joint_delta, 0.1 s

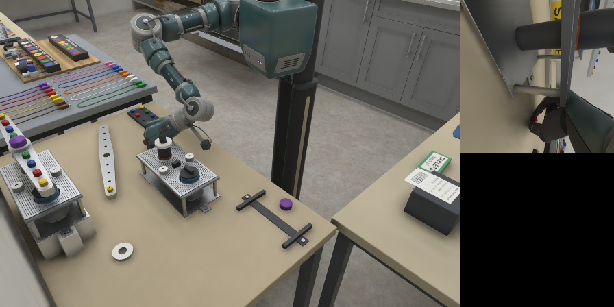R joints 88 2 -118 103 44 -106 80, 477 16 814, 13 -70 -70, 98 20 -1, 3, tips 15 34 125, 16 59 126, 6 44 69, -10 40 61, -21 40 55. Torso joints 633. Base. Camera 666 937 1458, -36 -71 -60, -89 46 -1

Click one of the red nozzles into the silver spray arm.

R512511510518507500499497t501510497i502490497m500500497r500501498l500500499 B500500500
